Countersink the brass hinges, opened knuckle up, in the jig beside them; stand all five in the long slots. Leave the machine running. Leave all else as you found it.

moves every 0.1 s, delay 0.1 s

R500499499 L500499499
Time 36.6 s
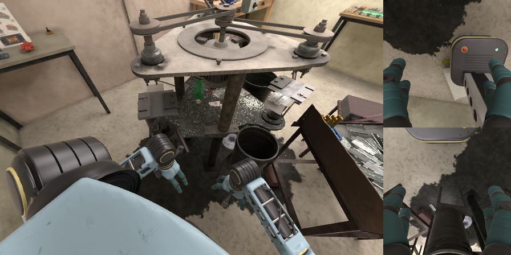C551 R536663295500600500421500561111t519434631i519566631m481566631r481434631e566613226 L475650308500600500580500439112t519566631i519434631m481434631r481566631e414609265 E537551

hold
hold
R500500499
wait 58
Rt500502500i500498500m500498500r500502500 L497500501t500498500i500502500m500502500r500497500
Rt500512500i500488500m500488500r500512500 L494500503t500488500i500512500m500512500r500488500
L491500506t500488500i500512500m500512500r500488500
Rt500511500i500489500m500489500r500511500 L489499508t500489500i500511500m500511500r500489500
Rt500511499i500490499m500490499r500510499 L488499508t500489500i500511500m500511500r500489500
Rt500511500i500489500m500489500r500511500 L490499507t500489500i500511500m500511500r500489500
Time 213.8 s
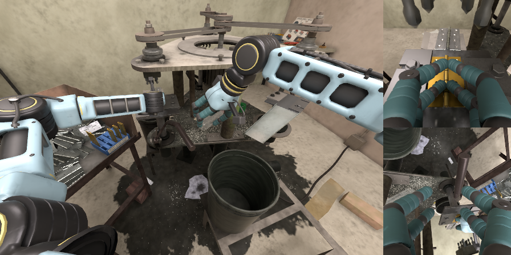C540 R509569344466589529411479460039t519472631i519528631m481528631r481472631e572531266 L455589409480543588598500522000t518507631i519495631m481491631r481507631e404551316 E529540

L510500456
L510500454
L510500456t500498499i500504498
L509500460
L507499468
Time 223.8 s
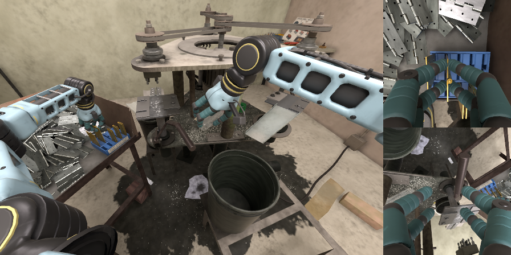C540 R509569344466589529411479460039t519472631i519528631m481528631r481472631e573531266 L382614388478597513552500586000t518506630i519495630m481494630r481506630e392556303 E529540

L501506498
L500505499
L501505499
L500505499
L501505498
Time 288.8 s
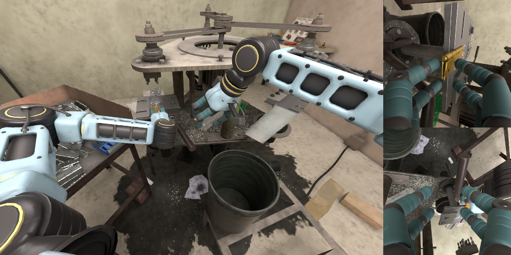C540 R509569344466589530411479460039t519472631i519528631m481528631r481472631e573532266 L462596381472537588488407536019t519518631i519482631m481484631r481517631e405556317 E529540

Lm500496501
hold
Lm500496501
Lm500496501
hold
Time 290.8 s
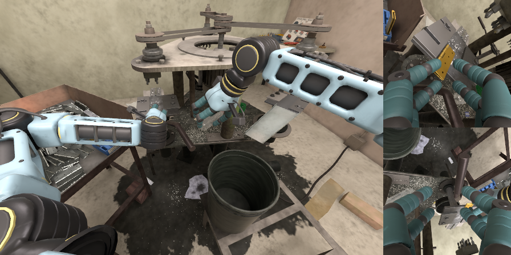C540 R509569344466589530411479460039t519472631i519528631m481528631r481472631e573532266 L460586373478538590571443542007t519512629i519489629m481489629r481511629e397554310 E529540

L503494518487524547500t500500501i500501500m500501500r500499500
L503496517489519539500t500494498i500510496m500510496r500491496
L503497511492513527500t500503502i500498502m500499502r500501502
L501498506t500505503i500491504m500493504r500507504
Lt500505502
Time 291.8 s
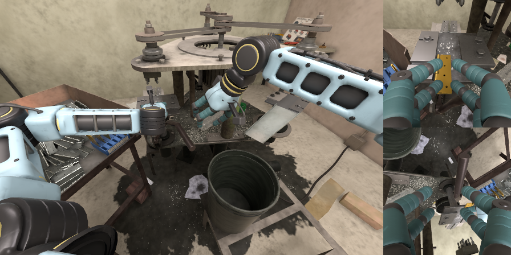C540 R509569344466589530411479460039t519472631i519528631m481528631r481472631e573532266 L460584380480541589598500522012t519514631i519486631m481486631r481513631e398552311 E529540

L501499500
L505500508
L510501517
L514502526500501500500
L517503531
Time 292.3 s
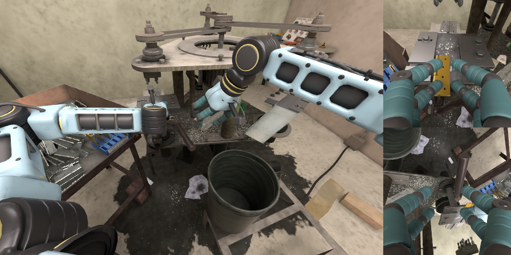C540 R509569344466589530411479460039t519472631i519528631m481528631r481472631e573532266 L461584382480541589597500522012t519514631i519486631m481486631r481514631e400551312 E529540

L517503531501501500500
L516504528
L511507518
L506511508
L499511500
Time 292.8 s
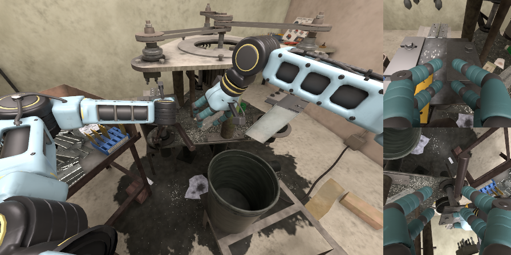C540 R509569344466589530411479460039t519472631i519528631m481528631r481472631e572532266 L467586394480541589598500522012t519514631i519486631m481486631r481514631e408549319 E529540

L495510497
L491506496
L490504496
L490501496
L491500497
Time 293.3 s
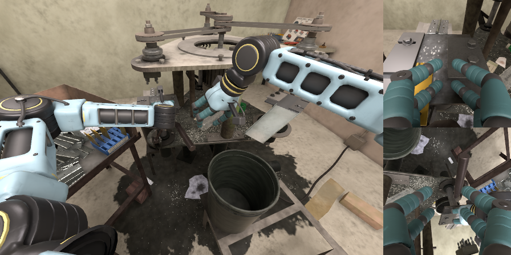C540 R509569344466589530411479460039t519472631i519528631m481528631r481472631e573532266 L465590394481540589598499521012t519514631i519486631m481486631r481514631e406551317 E529540

L492500497
L494499498
L496497498m500496501
L497494498m500494502
L498491498m500493502
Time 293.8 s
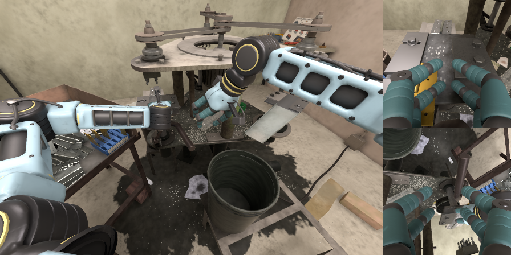C540 R509569344466589530411479460039t519472631i519528631m481528631r481472631e572532266 L463590393481540589598499521012t519514631i519486631m481490630r481514631e404551316 E529540

L497488498m500492502
L495485498m500491503
L493484497m500490503
L489485496
L486487496m500489503
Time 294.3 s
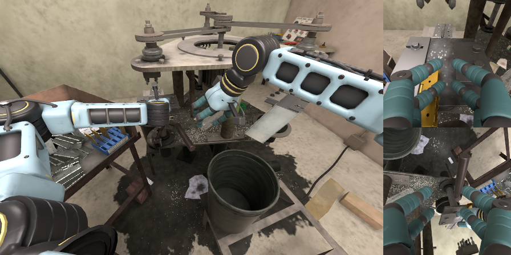C540 R509569344466589530411479460039t519472631i519528631m481528631r481472631e572532266 L461585393481540589598499521012t519514631i519486631m481490630r481514631e401551314 E529540

L483491495m500489503
L480495495m500489503
L480501495m500489503
L482506496
L488511497
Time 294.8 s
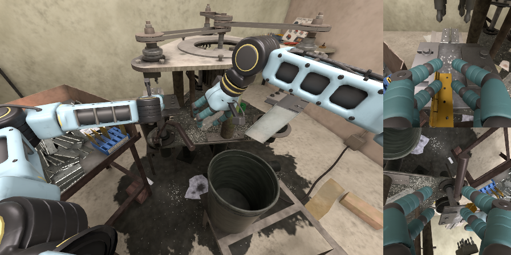C540 R509569344466589530411479460039t519472631i519528631m481528631r481472631e572532267 L455583392481540589598499521012t519514631i519486631m481481632r481514631e396553309 E529540

L495511498m500501500
L503511498m500506498
L507510500m500507498
L509508501m500506498
L510506501m500504499
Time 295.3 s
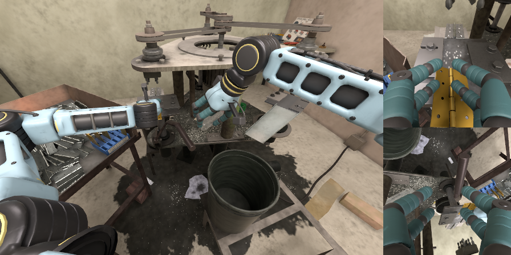C540 R509569344466589530411479460039t519472631i519528631m481528631r481472631e573532266 L454587391481540589598500521012t519514631i519486631m481483632r481514631e397554309 E529540

L511505501e511493510
L513503501m500502500
L514501501m500501500
L514500502
L511499502
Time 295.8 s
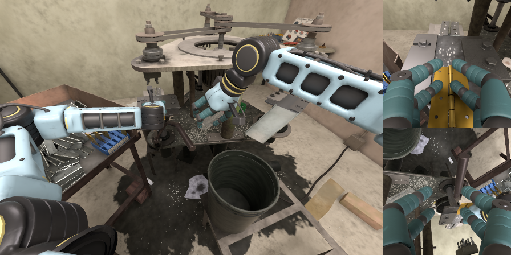C540 R509569344466589530411479460039t519472631i519528631m481528631r481472631e573532266 L458589392481540589598500521012t519514631i519486631m481486631r481513631e400552312 E529540

L509499501
hold
L502500499
L499500499
L497499498
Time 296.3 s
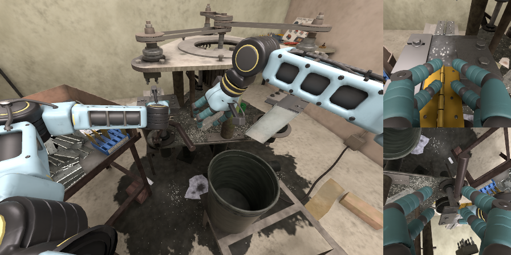C540 R509569344466589530411479460039t519472631i519528631m481528631r481472631e573532266 L461589393480540589598500522012t519514631i519486631m481485632r481514631e402551315 E529540

L496495496
L497492492t500496500i500505500r500495500
L499490484
L501492475t500495500i500505500r500495500
L504495470t500495500i500505500r500495500
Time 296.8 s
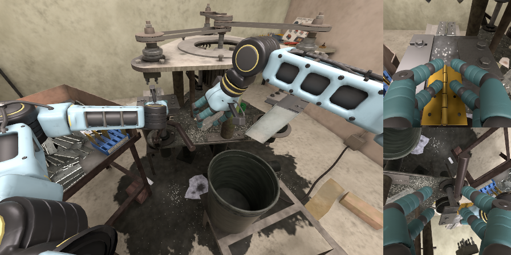C540 R509569344466589530411479460039t519472631i519528631m481528631r481472631e573532266 L460588391481540589598500521006t519511631i519489631m481486631r481511631e401552313 E529540

L505498468t500495500i500505500r500495500
L506499470t500497500i500503500m500501500r500498500
L506500474t500495498i500509496m500511497r500491496
L504500482t500494497i500510495m500512496r500491495
Lt500497498i500506497m500506498r500496498
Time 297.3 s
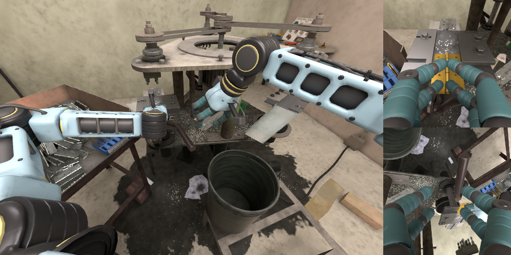C540 R509569344466589530411479460039t519472631i519528631m481528631r481472631e573532266 L462587379481540589598499521000t519506631i519494631m481490630r481503630e399553311 E529540

L501499496t500497499i500505498m500503499
hold
Lt500497499i500504498
Lr500497499
Lt500498499
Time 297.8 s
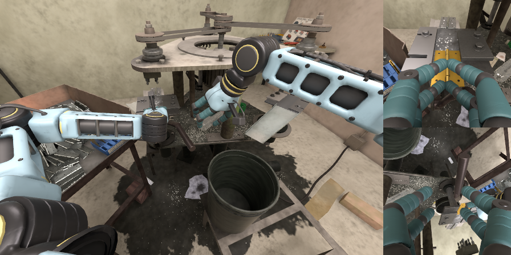C540 R509569344466589530411479460039t519472631i519528631m481528631r481472631e573532266 L462587378481540589598499521000t519506631i519494631m481491630r481504630e399553311 E529540

hold
L500500498
L501501495
L501502493
L500504492
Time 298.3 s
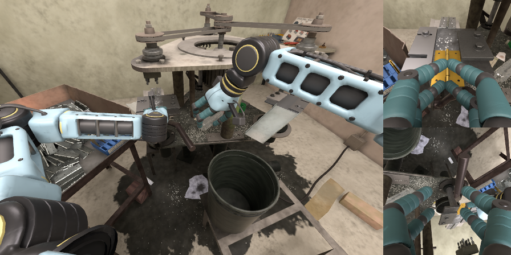C540 R509569344466589530411479460039t519472631i519528631m481528631r481472631e573532266 L462587377481540589598499521000t519507631i519494631m481491630r481504630e399553311 E529540

L500506494i500504498
L499507498
L499506504
L497503513
L495501521
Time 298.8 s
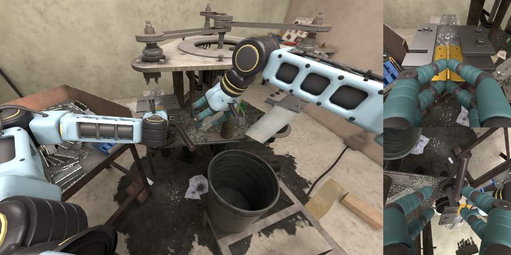C540 R509569344466589530411479460039t519472631i519528631m481528631r481472631e573532266 L462590377481540589598500521000t519507631i519494631m481491630r481504630e399553312 E529540

L493499528
L492499533t500498499
L491499535
L491499535500500500500
L491499534
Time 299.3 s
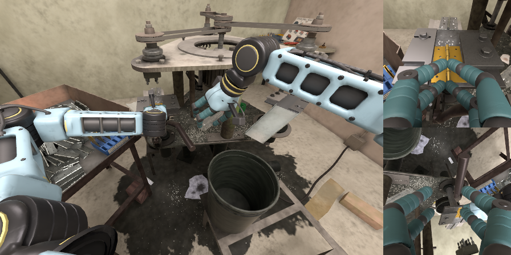C540 R509569344466589530411479460039t519472631i519528631m481528631r481472631e573532266 L459590387480540589598500522000t519507631i519494631m481491630r481504630e399553312 E529540

L491499532
L492499529
L494499525i500503498e508494506
L496499518e506495505
L497498512
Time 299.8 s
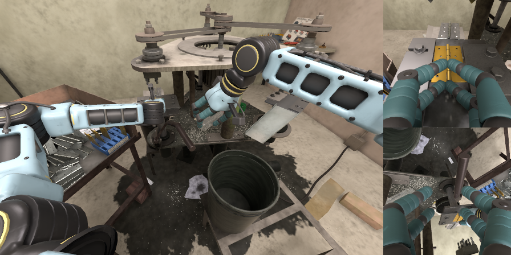C540 R509569344466589530411479460039t519472631i519528631m481528631r481472631e573532266 L456590401480541589598500522000t519507631i519493630m481491630r481504630e402552314 E529540

L498499507t500499499
hold
L499499502
Lt500498499
hold
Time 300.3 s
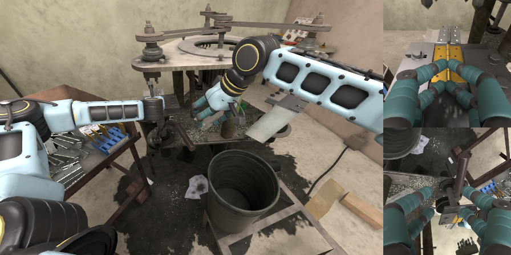C540 R509569344466589530411479460039t519472631i519528631m481528631r481472631e573532266 L455590404480541589598500522000t519507630i519494630m481491630r481504630e402551315 E529540

hold
hold
hold
Li500504499
hold
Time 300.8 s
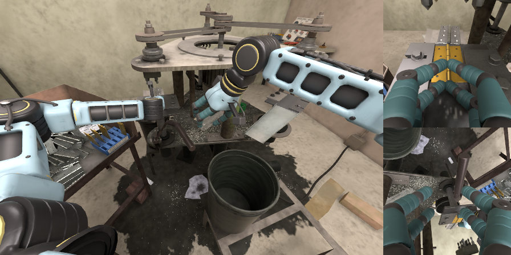C540 R509569344466589530411479460039t519472631i519528631m481528631r481472631e573532266 L455590404480541589598500522000t519507630i519494630m481491630r481504630e402551315 E529540

hold
L500499500
L500498501
hold
R500500498
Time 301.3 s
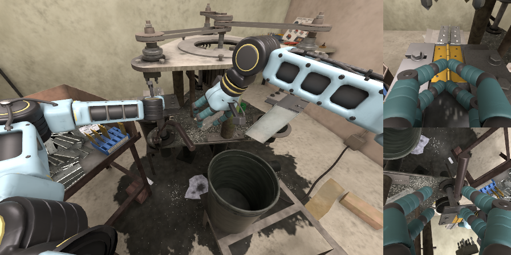C540 R509569344466589530411479460039t519472631i519528631m481528631r481472631e573532266 L455590404480541589598500522000t519507630i519494630m481491630r481504630e402551315 E529540

R497504498 L501498497
R492509497 L502497493
R482520496 L504495483t500501500i500501499m500502499r500500499
R473530495 L505493471t500504500i500496500m500499500r500505500
R467540495 L507492455499500500500t500506501i500493501m500498501r500508501
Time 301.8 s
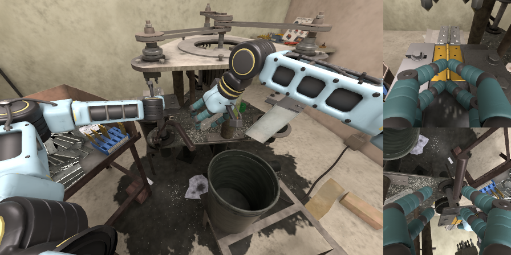C540 R505573343466589530411479460039t519472631i519528631m481528631r481472631e571533267 L455589402480541589598500522000t519508630i519493630m481491630r481505630e401551314 E529540

R466545497 L507492442
R469549502 L503493435497500500500
R473550507e475522511 L499495436495499499500m500499500
R477548511 L497496448494499499500
R482545511 L496498462
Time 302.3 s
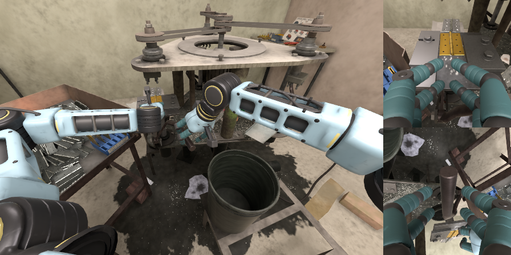C540 R494589344466589529411479460039t519472631i519528631m481528631r481472631e565540271 L457587383481543588598500521010t519513631i519487631m481489631r481512631e396554308 E529540

R488541507503500500500 L498499477497500500500t500499500i500501500
R493539500505500500500 L499499488
R498541491509499500500
R503545483513498500500e521505497
R505553478515498500500e521501496
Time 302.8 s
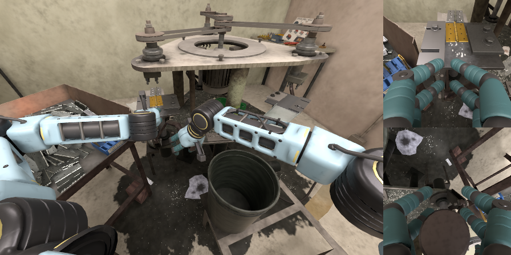C540 R489605347466588533411481459039t519472631i519528631m481528631r481472631e561547273 L456586373481547586598500521008t519512631i519488631m481488631r481512631e393555305 E529540

R505565477519498502500
R504569481521498503500
R503570487521498503500
R501570494522499503500
R500570499521500504500
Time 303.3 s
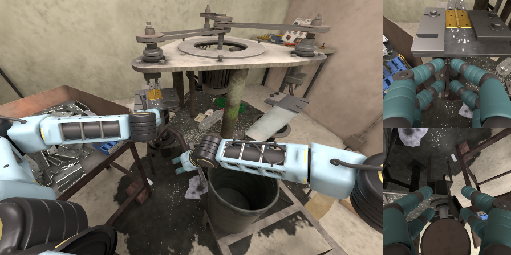C540 R491624341467582546412491452039t519472631i519528631m481528631r481472631e565548274 L456587374481546586598500521008t519512631i519488631m481488631r481512631e393555306 E529540

R499567503519501506500
R498561507516502506500
R498550508514502505500
R498539509512502505500
R498529508511501505500
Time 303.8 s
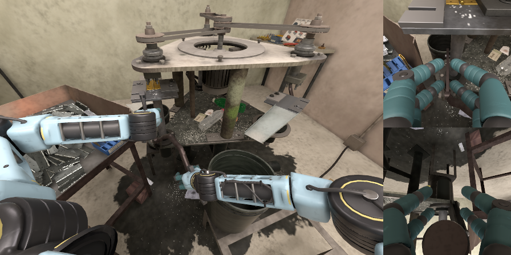C540 R491644341466571561413501450039t519472631i519528631m481528631r481472631e565565274 L456586374481546586598500522008t519512631i519488631m481488631r481512631e393555306 E529540

R498522507
R498518506508501504500
R498515506507502504500
R498514506507502505500
hold
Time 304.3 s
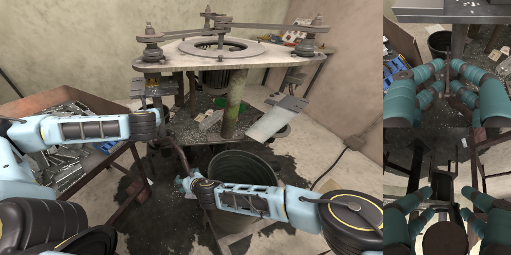C540 R491649342465567566414504450039t519472631i519528631m481528631r481472631e565573272 L456586374481546586598500522008t519512631i519488631m481488631r481512631e393555306 E529540

R498514506506502505500
hold
R499515506504503506500
hold
hold
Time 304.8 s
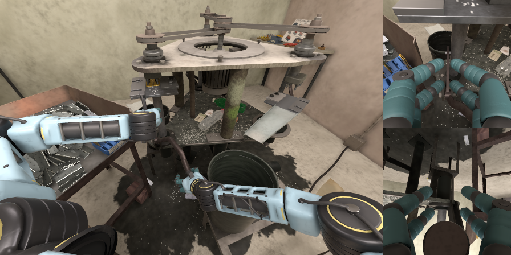C540 R491649343465565568415508448039t519472631i519528631m481528631r481472631e565574272 L456586374481546587598500522008t519512631i519488631m481488631r481512631e393555307 E529540

hold
hold
L500502503
L500503505
L500504506
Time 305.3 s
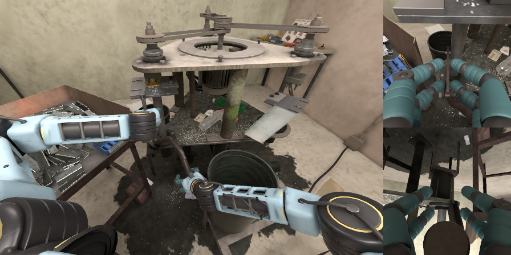C540 R491649343465564568415508449039t519472631i519528631m481528631r481472631e565574272 L456586374481546587598500522008t519512631i519488631m481488631r481512631e393555307 E529540

L500504507
hold
hold
hold
hold
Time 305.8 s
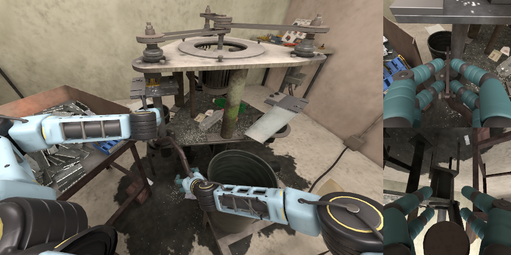C540 R491649343465564568415508449039t519472631i519528631m481528631r481472631e565574272 L456587375481546587598500522008t519512631i519488631m481488631r481512631e393555307 E529540

hold
hold
hold
hold
hold
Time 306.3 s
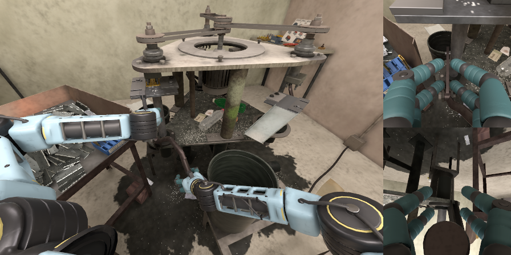C540 R491649343465564568415508449039t519472631i519528631m481528631r481472631e565574272 L456587375481546587598500522008t519512631i519488631m481488631r481512631e393555307 E529540

hold
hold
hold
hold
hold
